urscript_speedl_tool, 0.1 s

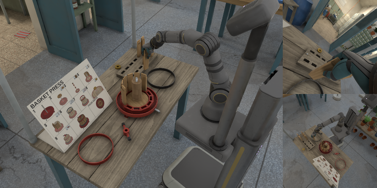R 29 920 1257, -1 100 4, -69 -4 72, 10, tips 13 28 104, 18 51 105, 4 50 105. Base. Camera 1108, 0 70 71, 100 0 0

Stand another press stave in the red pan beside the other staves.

speedl(in_tool([0.054, -0.163, -0.013, -0.01, 0.00, 0.39]), a=5)
rq_move(255)
set_thumb([0.000, 0.000, 0.000])
set_index([0.000, 0.000, 0.000])
set_middle([0.000, 0.000, 0.000])
set_base([0.000, 0.000, 0.00])
